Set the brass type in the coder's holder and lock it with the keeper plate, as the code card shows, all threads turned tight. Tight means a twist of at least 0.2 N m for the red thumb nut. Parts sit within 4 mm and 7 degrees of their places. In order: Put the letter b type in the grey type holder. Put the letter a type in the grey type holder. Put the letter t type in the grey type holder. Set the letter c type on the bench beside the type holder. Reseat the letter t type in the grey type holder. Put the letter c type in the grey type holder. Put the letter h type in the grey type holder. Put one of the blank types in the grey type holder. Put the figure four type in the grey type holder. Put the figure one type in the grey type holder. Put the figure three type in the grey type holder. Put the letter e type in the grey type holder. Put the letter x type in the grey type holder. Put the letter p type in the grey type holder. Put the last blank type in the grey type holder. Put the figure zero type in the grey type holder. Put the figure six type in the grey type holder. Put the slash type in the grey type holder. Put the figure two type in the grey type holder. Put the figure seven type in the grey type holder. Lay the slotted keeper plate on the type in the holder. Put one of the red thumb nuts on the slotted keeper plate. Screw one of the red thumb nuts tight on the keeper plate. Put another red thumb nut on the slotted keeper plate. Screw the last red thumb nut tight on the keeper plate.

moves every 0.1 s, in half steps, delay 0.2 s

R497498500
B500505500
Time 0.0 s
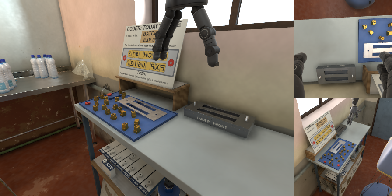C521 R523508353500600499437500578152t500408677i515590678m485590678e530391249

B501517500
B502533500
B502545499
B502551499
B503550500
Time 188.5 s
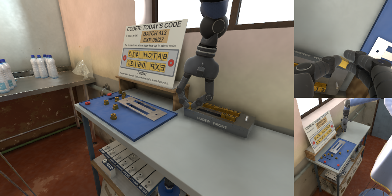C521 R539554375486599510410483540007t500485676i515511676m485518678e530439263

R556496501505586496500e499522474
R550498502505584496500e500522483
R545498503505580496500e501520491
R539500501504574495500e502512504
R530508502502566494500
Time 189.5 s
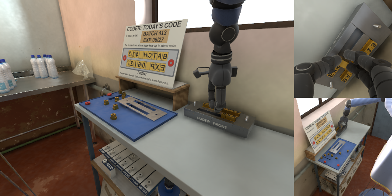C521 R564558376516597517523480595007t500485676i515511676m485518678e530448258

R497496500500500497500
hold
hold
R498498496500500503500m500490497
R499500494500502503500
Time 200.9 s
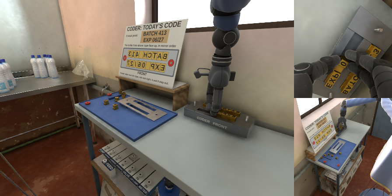C521 R562562379503600507528492596012t500483675i515513676m485521678e532446271

R464454489t500498501i500502501
R421468472i500504501
R387486472i500505502e495498459
R373492492500498500500e497496480
R369494524498492499500i500503501e502496514
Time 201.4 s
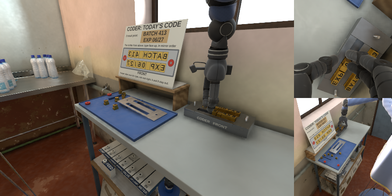C521 R555556375504600507529492595016t500479676i515515677m485520678e531443266

R376496555500482497500t500499500e505494551
R384496578501476496500e507494579
R392498590502472494500e505496595
R399498595502470494500e503494598
R403496600505468494500e498494602
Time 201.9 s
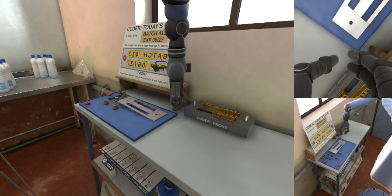C521 R523555383506599509518490598018t500479676i515519678m485520678e531440273

R404496601506468492500e494496604
R406498599506466492500e489496603
R406498602507464493500e484500604
R406498602507464493500e482502600
R407498601507466493500e478504598
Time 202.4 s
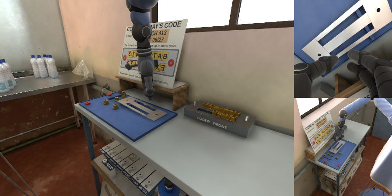C521 R498555409510598514488487598019t500478676i515519678m485520678e529437303

R407496601509466494500e474508597
R409498597509466494500e473508589
R416498592509468494500e470512585
R428502582508472496500e476514567
R445510569510474497500e482518549
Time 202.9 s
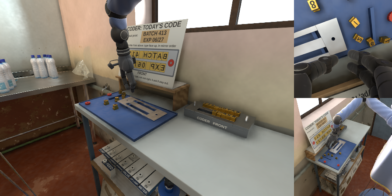C521 R473555436510597524456483588019t500478676i515519678m485520678e521437331

R466522550508478499500e492526529
R488528531507484497500e503534510
R499524514504490498500e508532499
R502512504e507518493
Re505508494
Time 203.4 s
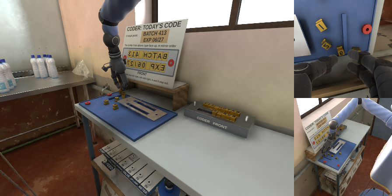C521 R461559453506595531438479576019t500478676i515519678m485520678e516441344

hold
hold
R499510502502494501500
R502522501500492503500
R505524504499494502500
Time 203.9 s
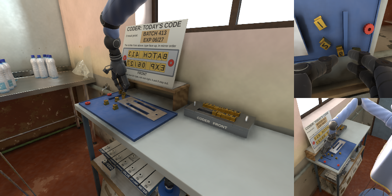C521 R461561453506595532436479574019t500478676i515519678m485520678e517443344

R505518506
R501514506
R499510502t500504500i500496500m500496500
R499502502i500495500m500495500
Rt500504500m500495500
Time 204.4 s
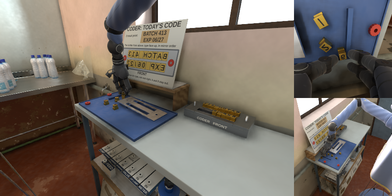C521 R463567454504595532434478572019t500478676i515519678m485520678e518448344

Ri500499500m500499500
Rt500502499i500497498m500499499
Rt500504498i500495497m500497498
Rt500507497i500492497m500495498
Rt500505498i500494498m500497499
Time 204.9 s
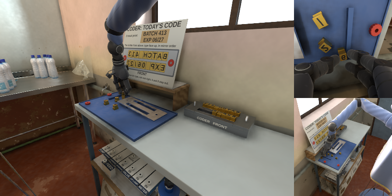C521 R463567454504595532434478572012t500482676i515518679m485516678e518448344

R496496499
R490478493t500504499i500495499m500498500e500486497
R489460485500498500500t500505498i500494498e502474487
R511454461500492500500i500493498e518470449
R540464438500484500500t500505498m500498499e533484413
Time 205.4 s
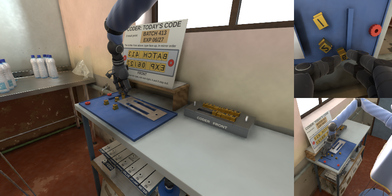C521 R462566454504595532434478572007t500485675i515516678m485512676e518447343

R567478418500476500500e544492381
R580492410500470500500i500493498e542502370
R586500409500466500500e537506364
R586498409500464500500e529504365
R586496409500462500500e521504369
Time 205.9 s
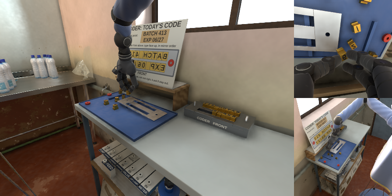C521 R474559437499594533423478560005t500486675i515516678m485509676e526442320

R584496408498460499500e514506379
R586498409498458499500e508504387
R586498409498458499500e501496400
R586496409498460499500e497492409
R585496411498462499500e496496418
